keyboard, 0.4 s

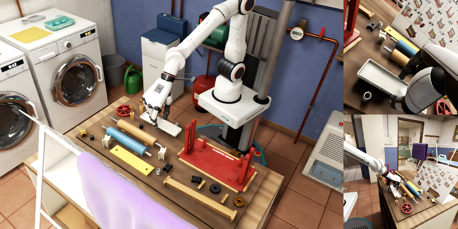R -33 854 982, 0 100 -1, -60 -1 -80, 28, tips 21 32 176, 21 100 178, 9 62 91, -14 59 81, -31 59 74. Base. Camera 909, 2 64 77, 100 -2 0

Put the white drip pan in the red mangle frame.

> d57 r75 s20 x15 middle 0 1 -1 ring 0 3 -1 little 0 1 -1
